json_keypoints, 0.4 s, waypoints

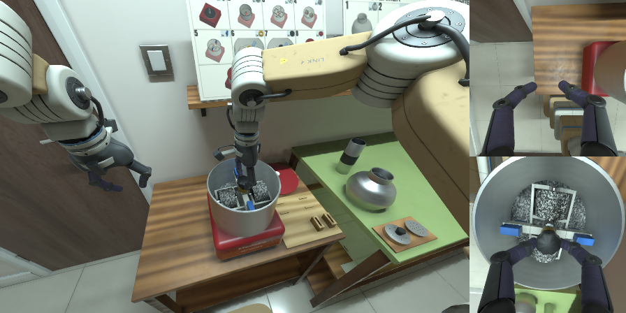R 429 -130 257, 0 0 -100, 99 12 0, 31, tips 0 -23 145, 0 24 146. L 420 164 326, 24 2 -97, 3 -100 -2, 35, tips 0 26 146, 0 -26 147. Base. Head -14 38. Camera 112 -20 615, 76 -19 -62, -24 -97 0
{"right": {"points": [429.3, -129.6, 376.8, 404.3, -133.0, 256.7, 454.6, -127.1, 256.8], "thumb": [0.0, -23.0, 145.2], "index": [0.0, 24.3, 145.8]}, "left": {"points": [391.8, 161.2, 442.1, 421.1, 136.1, 325.1, 419.7, 191.6, 326.1], "thumb": [0.0, 26.1, 146.3], "index": [0.0, -26.0, 146.6]}, "base": [0.0, 0.0, 0.000], "head": [-0.245, 0.663]}

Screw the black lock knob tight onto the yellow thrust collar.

{"right": {"points": [429.7, -129.9, 375.6, 404.0, -135.4, 255.6, 455.3, -125.4, 255.6], "thumb": [0.0, -25.3, 145.3], "index": [0.0, 26.4, 145.9]}, "left": {"points": [391.8, 161.1, 441.9, 421.1, 135.9, 324.9, 419.7, 191.8, 325.9], "index": [0.0, -26.4, 146.7]}, "head": [-0.244, 0.663]}
